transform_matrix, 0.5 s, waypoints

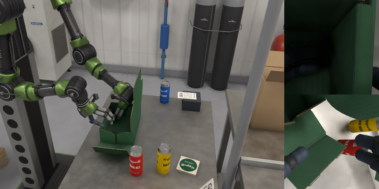R 460 -204 184, 71 10 -70, 69 -29 66, 62, tips 0 -40 139, 12 38 140, -12 39 141. L 416 106 10, -41 6 -91, 0 100 6, 27, tips 0 23 130, 12 -21 131, -12 -22 131. Base. Camera 797 -1140 943, -16 84 -52, 98 19 1
right matrix: 0.137 0.691 0.710 0.460 0.952 -0.289 0.097 -0.204 0.273 0.663 -0.697 0.184; gripper: 0.062; thumb: 0.000 -0.040 0.139; index: 0.012 0.038 0.140; middle: -0.012 0.039 0.141
left matrix: -0.910 0.001 -0.414 0.416 -0.026 0.998 0.058 0.106 0.414 0.064 -0.908 0.010; gripper: 0.027; thumb: 0.000 0.023 0.130; index: 0.012 -0.021 0.131; middle: -0.012 -0.022 0.131
base: 0.000 0.000 0.000

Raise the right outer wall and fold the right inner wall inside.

right matrix: -0.597 0.570 0.564 0.460 0.801 0.463 0.380 -0.267 -0.045 0.679 -0.733 0.176; gripper: 0.052; thumb: 0.000 -0.033 0.135; index: 0.012 0.033 0.136; middle: -0.012 0.033 0.137
left matrix: -0.905 -0.006 -0.426 0.414 -0.029 0.998 0.049 0.108 0.425 0.056 -0.904 0.006; gripper: 0.032; index: 0.012 -0.021 0.130; middle: -0.012 -0.032 0.136
